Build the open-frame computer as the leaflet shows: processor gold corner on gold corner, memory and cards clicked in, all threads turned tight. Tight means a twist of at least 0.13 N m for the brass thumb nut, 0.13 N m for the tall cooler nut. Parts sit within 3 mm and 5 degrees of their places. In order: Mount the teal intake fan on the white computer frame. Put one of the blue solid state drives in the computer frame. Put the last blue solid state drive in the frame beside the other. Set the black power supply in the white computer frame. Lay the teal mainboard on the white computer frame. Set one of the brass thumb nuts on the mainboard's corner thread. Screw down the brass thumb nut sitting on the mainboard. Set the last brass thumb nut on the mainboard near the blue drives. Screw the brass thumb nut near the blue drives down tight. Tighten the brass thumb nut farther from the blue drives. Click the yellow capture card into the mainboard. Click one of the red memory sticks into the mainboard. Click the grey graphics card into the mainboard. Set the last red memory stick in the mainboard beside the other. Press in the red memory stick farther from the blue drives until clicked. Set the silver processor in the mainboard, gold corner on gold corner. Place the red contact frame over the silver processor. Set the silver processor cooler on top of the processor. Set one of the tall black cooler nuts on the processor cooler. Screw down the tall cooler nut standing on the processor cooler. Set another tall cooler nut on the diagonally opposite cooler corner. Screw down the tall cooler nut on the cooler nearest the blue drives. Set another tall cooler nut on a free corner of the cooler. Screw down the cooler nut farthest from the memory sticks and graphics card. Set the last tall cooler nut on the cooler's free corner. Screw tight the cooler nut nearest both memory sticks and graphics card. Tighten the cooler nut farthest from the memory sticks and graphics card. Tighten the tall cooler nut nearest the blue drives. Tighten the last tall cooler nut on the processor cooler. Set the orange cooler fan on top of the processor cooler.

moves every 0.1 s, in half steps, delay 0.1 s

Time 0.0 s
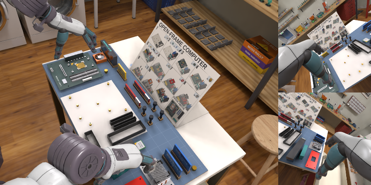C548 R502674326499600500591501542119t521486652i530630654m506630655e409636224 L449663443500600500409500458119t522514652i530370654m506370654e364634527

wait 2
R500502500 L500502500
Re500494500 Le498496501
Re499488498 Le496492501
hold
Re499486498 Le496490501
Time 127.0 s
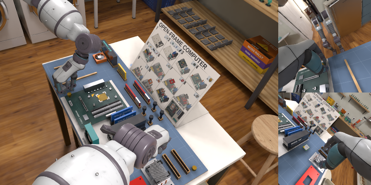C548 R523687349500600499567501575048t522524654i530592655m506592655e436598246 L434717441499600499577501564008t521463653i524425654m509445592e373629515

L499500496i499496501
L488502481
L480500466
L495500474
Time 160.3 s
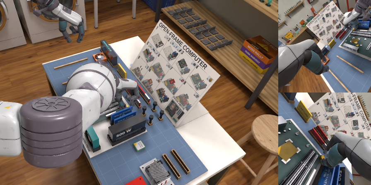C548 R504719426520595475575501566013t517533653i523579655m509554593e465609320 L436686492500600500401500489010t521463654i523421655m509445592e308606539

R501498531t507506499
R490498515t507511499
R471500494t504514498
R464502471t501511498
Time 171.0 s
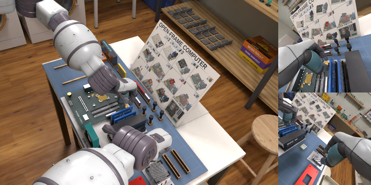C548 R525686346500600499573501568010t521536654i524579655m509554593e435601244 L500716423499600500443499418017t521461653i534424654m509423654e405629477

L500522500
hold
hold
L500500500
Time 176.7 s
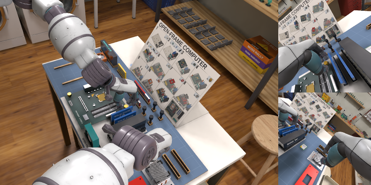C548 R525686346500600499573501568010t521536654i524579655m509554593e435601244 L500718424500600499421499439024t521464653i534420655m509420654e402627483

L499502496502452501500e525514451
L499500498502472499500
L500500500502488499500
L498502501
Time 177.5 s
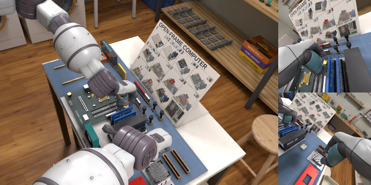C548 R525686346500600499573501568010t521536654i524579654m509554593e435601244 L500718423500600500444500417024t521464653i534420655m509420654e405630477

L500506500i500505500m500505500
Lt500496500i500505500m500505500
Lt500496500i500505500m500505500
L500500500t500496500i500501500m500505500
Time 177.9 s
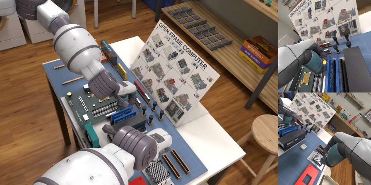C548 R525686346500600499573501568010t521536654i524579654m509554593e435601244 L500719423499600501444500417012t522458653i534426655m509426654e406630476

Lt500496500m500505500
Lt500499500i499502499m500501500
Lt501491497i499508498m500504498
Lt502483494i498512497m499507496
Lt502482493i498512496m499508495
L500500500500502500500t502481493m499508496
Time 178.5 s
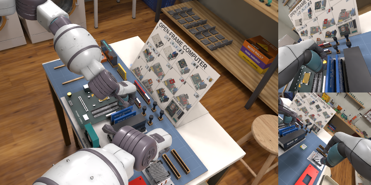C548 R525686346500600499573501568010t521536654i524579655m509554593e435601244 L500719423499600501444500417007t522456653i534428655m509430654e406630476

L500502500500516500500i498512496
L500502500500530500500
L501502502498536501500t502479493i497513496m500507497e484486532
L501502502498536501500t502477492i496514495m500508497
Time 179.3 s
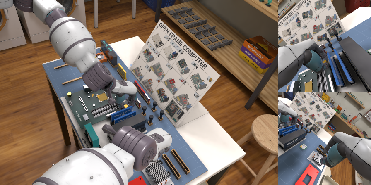C548 R524686346500600499573501568010t521536654i524579654m509554593e435600244 L500719424499600501415500448004t525454653i534427655m509433653e400626486

L502502499498530501500t498476490
L502502501498528501500
L501502502498526501500
L501502502500526500500
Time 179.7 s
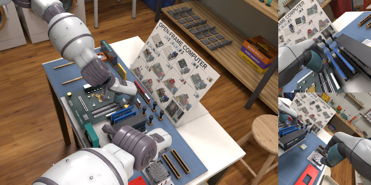C548 R524686346500600499573501568010t521536654i524579654m509554593e435600244 L500719423499600501407500464003t525454652i534427655m507434652e398626490

L502502501500526500500t496477491i497517493e492488515
L502500501498522501500
L502500501498514501500t495477491m501504498
hold
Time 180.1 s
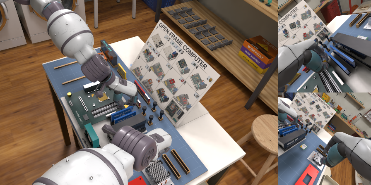C548 R524686346500600499573501568010t521536654i524579654m509554593e435601244 L500719424499600501402499481002t526453652i535428655m508435652e395624493

hold
Lt494477491i496516494m500503498
Lt495483494i497512496m500503499
Lt498494498i499504499m500501500
Lt500501500i500500499m501500500
Li500499500m500499500
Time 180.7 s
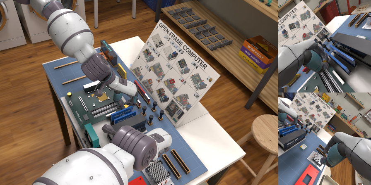C548 R524686346500600499573501568010t521536654i524579655m509554593e435601244 L500719424499600501402499482003t526454652i536427655m508434653e395624494

Lt499501500
Li499499500m500498500
Lt499502499i499498499m500495500
Lt498507500i499494499m501487501
Lt496510500i499493499m501483502
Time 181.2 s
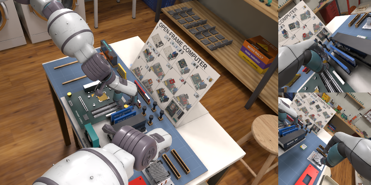C548 R525686346500600499573501568010t521536654i524579654m509554593e435601244 L500720424499600501402499482009t526457652i535424655m508432652e395624494

Lt496507501i499495500m501485502
Lt497502501i499499501m501496502
L501498502t497501501
L501496502t497501500m500504500
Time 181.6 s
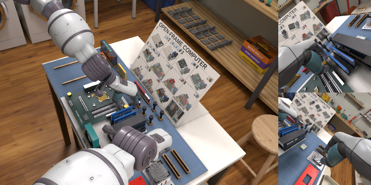C548 R525686346500600499573501568010t521536654i524579654m509554593e435601244 L500719423499600500402499482025t524463653i534419655m509417655e396624493

L501494502t496501500
L501492502
L501492502t496502500
L500494500500498500500t498501500
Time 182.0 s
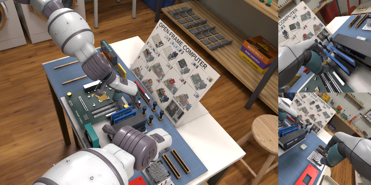C548 R525686346500600499573501568010t521536654i524579655m509554593e435601244 L500718424499600500402499481024t521464653i534419655m509420654e395623494

L500496500500488500500t501500500
L499500498500474500500
L499502498502452499500e523508466
L499504496502434499500
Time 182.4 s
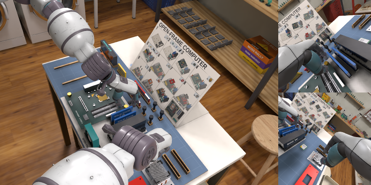C548 R525686346500600499573501568010t521536654i524579655m509554593e435601244 L500717424499600500405499468025t521465653i534419655m509420654e397624491

L500502494502424499500e538518437
L498504494502426501500
L501502496502442501500
L499504498502460501500
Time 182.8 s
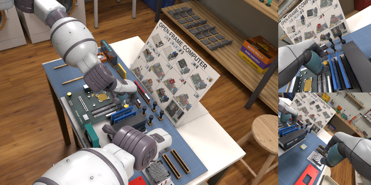C548 R525686346500600499573501568010t521536654i524579654m509554593e435601244 L500718423499600500434499425024t521465653i534419655m509420654e404629479

L500500500502480499500e512500478
hold
hold
hold
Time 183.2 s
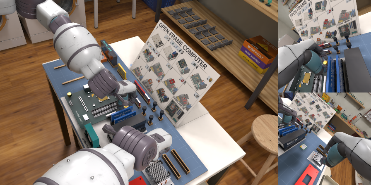C548 R525686346500600499573501568010t521536654i524579655m509554593e435601244 L500718423499600500444500417024t521465653i534419655m509420654e405629477

L502504499t500498500i500503499m500501500
L502508499501500502500t500495500i500507499m500504500
Li500506500m500504500
Lt500495500i500504500m500505500
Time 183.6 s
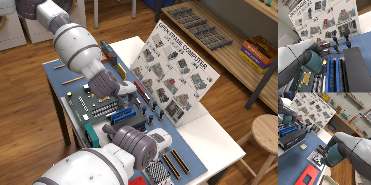C548 R525686346500600499573501568010t521536654i524579654m509554593e435601244 L500719423498600501444500417018t521462653i534424654m509422654e406630476

Lt500495500i500505500m500505500
Lt500495500i500501500m500505500
Lt500495500m500505500
Lt500499500i499502500m500500499
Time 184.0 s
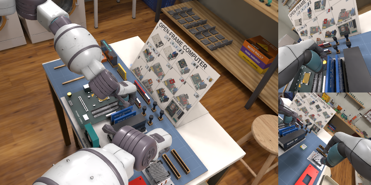C548 R525686346500600499573501568010t521536654i524579654m509554593e435601244 L500719423498600501444500417010t521457654i534426655m509427654e406630476

Lt501490497i499508498m500504498
Lt502482493i498512496m499507496
Lt502481493m499508496
L500500500500502500500t502481493i498512496m499508496
L501502502500516500500m500508497
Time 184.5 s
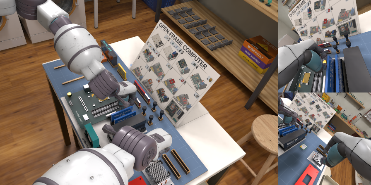C548 R525686346500600499573501568010t521536654i524579655m509554593e435601244 L500719423498600501444500417006t521455653i534427655m508429653e406630476

L501502502500530500500t503481493
L499502502500536500500t503479493i497512496m500508497
L501502502498536501500t502477491i497514495m500508496e484486532
L501502502498534501500t501475490i496516494m499509496
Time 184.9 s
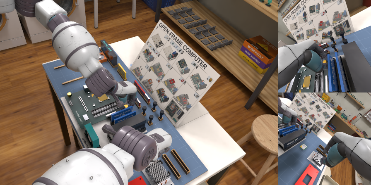C548 R524686346500600499573501568010t521536654i524579655m509554593e435601244 L500719423499600501430500429005t523454653i535428655m509431653e403629480

L501502502498534501500
L501502502500532500500m500507497
L501502502500532500500
L501502502498530501500e486490523
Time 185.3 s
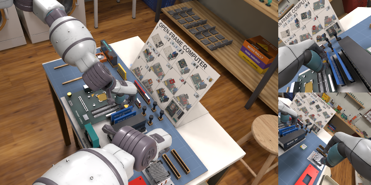C548 R524686346500600499573501568010t521536654i524579654m509554593e435601244 L500719423499600502413500450004t525454653i534427655m508433653e399626487

L502502501498528501500t497475490
L502502501498528501500
L502502499498526501500
L502502499500524500500t494475490m500504498
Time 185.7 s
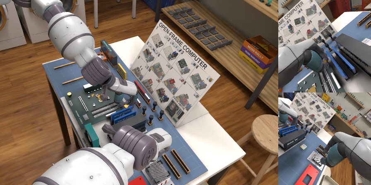C548 R524686346500600499573501568010t521536654i524579655m509554593e435600244 L500719424498600501405499469003t526454653i534427655m509434652e397625491

L502502499500522500500e493490512
L502502499498514501500
L502502499498506501500
L502502499500502500500
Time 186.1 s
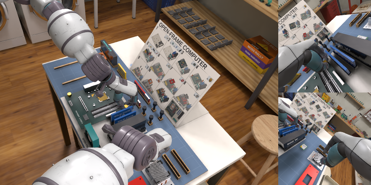C548 R524686346500600499573501568010t521536654i524579654m509554593e435601244 L500719424499600501402499481003t526454653i534427655m508434652e396624493

Lt493475490m500503499
L500500500
Lt492476490
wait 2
L500500500t491476490i497518493
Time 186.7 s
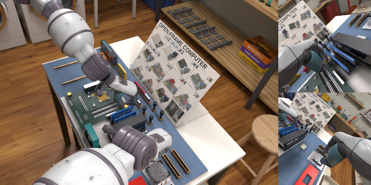C548 R525686346500600499573501568010t521536654i524579654m509554593e435601244 L500719424499600501402499481003t525454653i534426655m508434653e395624493

hold
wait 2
Lt496478491i495516494
Lt497489496i497508497m500502499
L504502501t500501500i501500500m500501500
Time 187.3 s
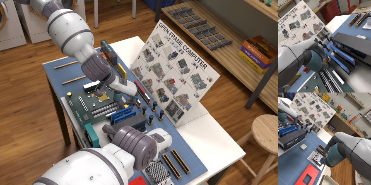C548 R525686346500600499573501568010t521536654i524579655m509554593e435601244 L500719424499600501402499481003t523454653i535427655m508433653e395624493

Li501500500m500499500
Li500499500
Lt499499500i499499500m500497501
Lt499500500i500498500m500497501
Lt498504500i500495500m500491501
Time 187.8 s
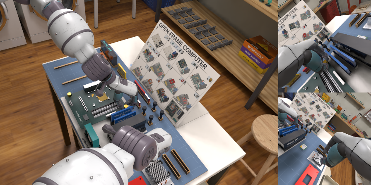C548 R525686346500600499573501568010t521536654i524579654m509554593e435601244 L500719424499600501402499481008t524457653i536425655m508432653e396624493

Lt497509499i499493499m501486500
Lt497510499i498495499m501486500
Lt497510500i498498500m501494501
L498500501t496509501i499500500m500500501
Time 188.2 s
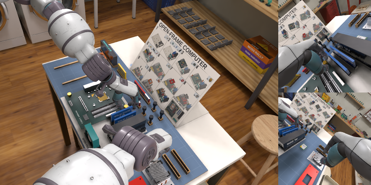C548 R525686346500600499573501568010t521536654i524579655m509554593e435601244 L500719424499600501402499481024t523463652i534419655m509418654e396624493

hold
Lt496507501
Lt495506501
hold
L499498502
L499496504t494506501
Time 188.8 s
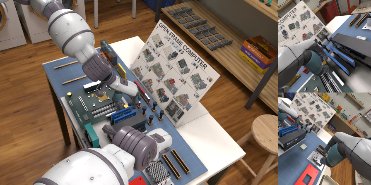C548 R525686346500600499573501568010t521536654i524579655m509554593e435601244 L500719423499600501402499481025t523465653i534420655m509420654e396624493

L499494504t494505501
L499492504
L499492504t495503501
L500494500500494500500t501497500
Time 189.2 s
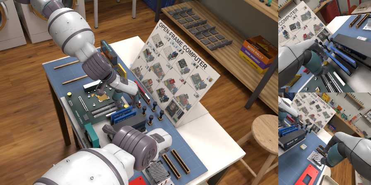C548 R525686346500600499573501568010t521536654i524579654m509554593e435601244 L500718424499600501402499481030t518470654i534420655m509420654e396623493

L499500498500482500500t504495500
L499502496500460500500t504495499e517508474
L499504498500438500500
L499502496502428499500e536516444
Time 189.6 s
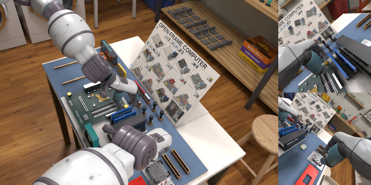C548 R525686346500600499573501568010t521536654i524579655m509554593e435601244 L500717424499600500408499461025t521465653i534420655m509420654e397624491

L499504496502424499500
L501502496504434499500
L499504496504452501500e525512451
L499500498502474501500
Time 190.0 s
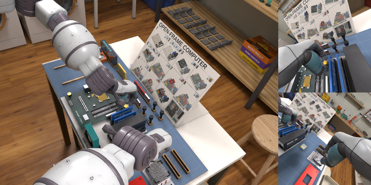C548 R525686346500600499573501568010t521536654i524579654m509554593e435601244 L500718423499600500440499420024t521464653i534420655m509420654e405629478

L500498500502490501500
hold
hold
Lt500501500
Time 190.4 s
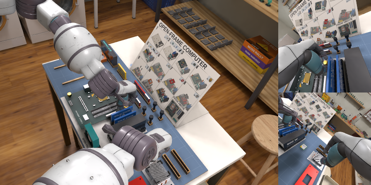C548 R525686346500600499573501568010t521536654i524579654m509554593e435601244 L500718423499600501444500417024t521464653i534420655m509420654e406629476

L500504500t500498500i500504500m500503500
L500506500t500497500i500505500m500504500
Lt500496500i500505500m500505500
L502502499t500497500i500505500m500505500
Lt500497500i500505500m500505500
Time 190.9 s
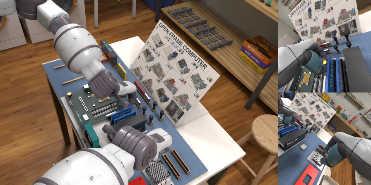C548 R525686346500600499573501568010t521536654i524579654m509554593e435601244 L500719423499600501444500417017t521461653i534424655m509424654e406630476

Lt500497500i500505500m500505500
Lt500497500i499500500m500505500
Lt500497500m500505500
Lt500501500i499503499m500500499
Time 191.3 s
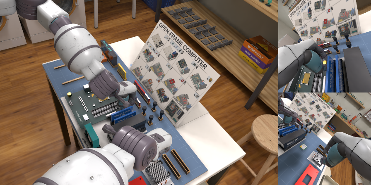C548 R525686346500600499573501568010t521536654i524579654m509554593e435601244 L500719423499600501444500417010t522458653i533426655m509430655e406630476

Lt500492498i499508498m500504498
Lt501485495i499511497m499507496
L498500499498504499500t502480493i498513496m499510495
L498500499498516499500t502478492i498513495m499510495
L498502501500530500500t502478492i497514495m500510495
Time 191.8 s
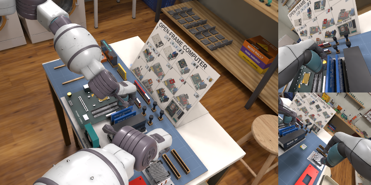C548 R525686346500600499573501568010t521536654i524579654m509554593e435601244 L500719423499600500440500420006t522456652i534428655m508431653e405630478

L498502501500536500500i497515494
L500502500500534500500t502478492e486486529
L500502500500526500500
L500500500498518501500
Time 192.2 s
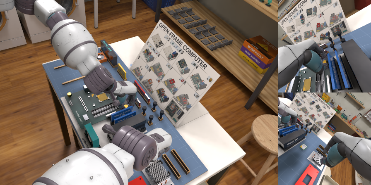C548 R524686346500600499573501568010t521536654i524579655m509554593e435601244 L500719424499600501423500436004t524455652i535429655m509433653e402627483

L500500500498512501500
L500502500500510500500
L500500500500512500500t498478491
L500500500500514500500
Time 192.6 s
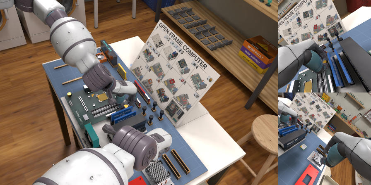C548 R525686346500600499573501568010t521536654i524579654m509554593e435601244 L500719424499600501418500442004t525455652i535428655m509433653e401627485

L502500499500520500500
L502500499498524501500e490490515
L500500500498520501500t497479492m499506497
L502500499500514500500
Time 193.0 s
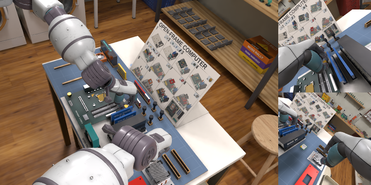C548 R525686346500600499573501568010t521536654i524579654m509554593e435601244 L500719424499600500411499454003t526455652i535428655m509434652e399626488

L502500499500512500500
L501500502500510500500
L502500501500510500500t495480492
L502500501500512500500
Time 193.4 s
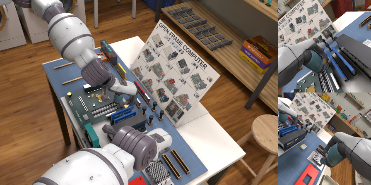C548 R525686346500600499573501568010t521536654i524579655m509554593e435601244 L500720423499600501407499462002t526454652i535428655m508435652e398625490

L502500501500516500500
L502500501500520500500
L502500501500518500500t493480492i496516494m501504498
L502500501500512500500
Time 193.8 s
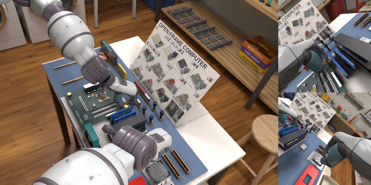C548 R524686346500600499573501568010t521536654i524579654m509554593e435601244 L500720424499600501404499474002t526454652i535429655m508435652e396625492

L502500501500510500500
L502500501500508500500e499490504
L502500501500508500500
L502500501500508500500t492480492m500503499
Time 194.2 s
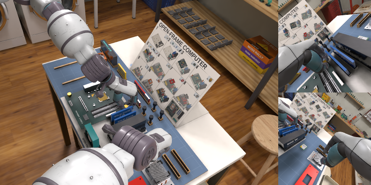C548 R524686346500600499573501568010t521536654i524579654m509554593e435601244 L500720424499600501402500479002t526454652i535429655m508435652e396624493

hold
hold
L500500500500500500500t491480492
hold
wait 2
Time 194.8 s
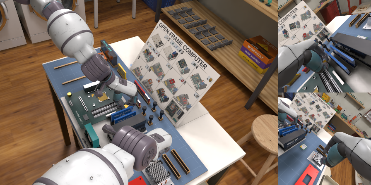C548 R525686346500600499573501568010t521536654i524579654m509554593e435601244 L500720424500600501402500481002t526454652i535429655m508435653e395624493

L500500500500500500500t490480492
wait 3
Lt495482493i496515494m500502499
Lt497491497i498507498m500501500
L502500501501504502500t501500500i500501500m501500500
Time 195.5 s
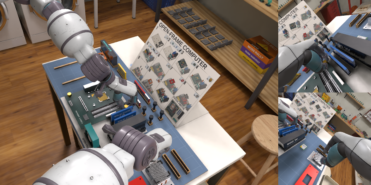C548 R525686346500600499573501568010t521536654i524579654m509554593e435601244 L500719424500600501402500480002t522454652i535428655m508434653e395624493

Lt501501500i500499500m500499500
L502500499
Lt499500500i499499500m500498500
Lt499501499i499499499m500497500
L502500499t499505500i499495499m500491501
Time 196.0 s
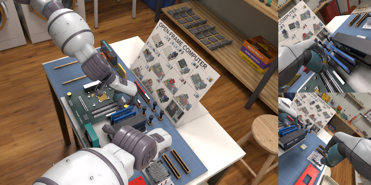C548 R525686346500600499573501568010t521536654i524579654m509554593e435601244 L500719424499600501402499482006t524456652i536426655m508434653e395624493

Lt498510501i499492499m501484502
Lt497512501i499493499m501483501
Lt497511501i499497500m501492501
Lt496509501i499501501m501500501
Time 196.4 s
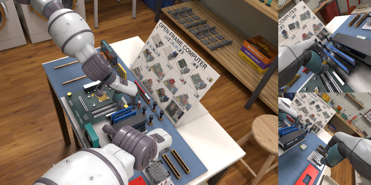C548 R525686346500600499573501568010t521536654i524579655m509554593e435601244 L500719423499600501402499482025t523464653i534418654m508418654e396624493

Lt496508501
Lm500502500
L499502502500500500500t495506501
L499500502
Lt494506501
